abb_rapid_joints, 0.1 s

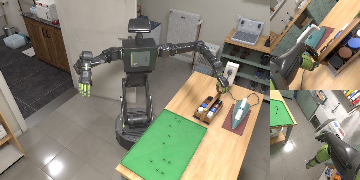R joints 86 57 -41 89 63 -104 27, 521 -395 351, 0 0 -100, 99 -16 0, 96, tips 15 -12 123, 21 106 124, 4 106 125, -13 107 122, -28 104 102. L joints 79 100 -82 95 75 -53 29, 397 618 130, 0 -1 -100, -88 -47 0, 18, tips 16 -32 124, 24 -65 126, 6 -63 125, -9 -40 59, -21 -40 53. Torso joints 435. Base. Camera 1633 -233 1256, -76 10 -64, 12 99 0
T_ROB_R: MoveAbsJ [86.0,56.9,-40.6,89.0,62.8,-104.3,26.7], vmax, fine, tool0;
T_ROB_R: g_MoveTo 96.0;
T_ROB_R: Set_thumb [15.0,-12.0,123.1];
T_ROB_R: Set_index [21.1,105.6,124.2];
T_ROB_R: Set_middle [4.0,106.3,125.3];
T_ROB_R: Set_ring [-12.5,106.7,121.6];
T_ROB_R: Set_little [-28.1,104.4,102.2];
T_ROB_L: MoveAbsJ [79.2,99.9,-82.4,94.7,74.8,-53.0,29.1], vmax, fine, tool0;
T_ROB_L: g_MoveTo 17.6;
T_ROB_L: Set_thumb [15.6,-31.5,123.9];
T_ROB_L: Set_index [24.0,-65.1,125.8];
T_ROB_L: Set_middle [6.3,-63.3,125.0];
T_ROB_L: Set_ring [-9.4,-39.9,58.8];
T_ROB_L: Set_little [-21.1,-39.8,53.5];
Set_torso [435.4];
Set_base [0.0,0.0,0.0];

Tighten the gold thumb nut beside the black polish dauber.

T_ROB_R: MoveAbsJ [85.9,57.0,-40.5,89.1,62.8,-104.3,26.7], vmax, fine, tool0;
T_ROB_R: Set_thumb [14.9,-12.0,123.1];
T_ROB_L: MoveAbsJ [79.7,99.9,-82.9,87.8,94.6,-49.5,-3.5], vmax, fine, tool0;
T_ROB_L: g_MoveTo 2.9;
T_ROB_L: Set_thumb [15.9,-42.1,121.0];
T_ROB_L: Set_index [22.3,-54.8,122.7];
T_ROB_L: Set_middle [6.2,-56.9,122.7];
T_ROB_L: Set_ring [-10.4,-41.0,57.2];
T_ROB_L: Set_little [-21.1,-40.9,51.8];
Set_base [0.0,-0.1,0.0];
